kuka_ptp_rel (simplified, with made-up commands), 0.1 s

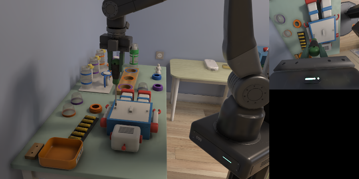R joints 39 27 85 0 68 -82, 382 -347 261, 0 0 -100, -68 73 0, 31. Torso joints 430. Base. Camera 776 386 585, -49 -75 -45, -85 53 4

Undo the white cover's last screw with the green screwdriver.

PTP_REL {A1 -0.11, A2 -0.07, A3 0.09, A4 -0.03, A5 -0.03, A6 12.55}
GRIP(21.3)
